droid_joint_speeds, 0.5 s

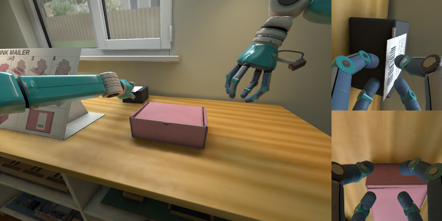R joints 66 53 -47 95 86 -90 -68, 512 -211 139, 5 23 -97, -51 84 17, 44, tips 0 -29 123, 28 0 123, 0 29 123, -28 0 123. L joints 61 22 -50 53 -7 -37 -64, 774 187 77, 94 1 -35, 24 71 66, 30, tips 0 22 123, 22 0 123, 0 -22 123, -22 0 123. Torso joints 355. Base. Head 0 24. Camera 171 0 240, 91 0 -41, 0 -100 0

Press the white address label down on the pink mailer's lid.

[0.00, 0.00, 0.00, 0.00, 0.00, 0.00, 0.00, 0.65, 0.000, 0.000, 0.000, 0.000, 0.000, 0.000, 0.000, 0.000, 0.000, 0.000, 0.000, 0.000, 0.04, -0.04, 0.00, -0.10, 0.00, 0.05, 0.00, 0.82, 0.000, -0.011, -0.001, -0.010, 0.000, 0.000, 0.000, 0.009, -0.001, 0.008, 0.000, -0.001, 0.000, 0.000, 0.000, 0.000, 0.00, 0.00]
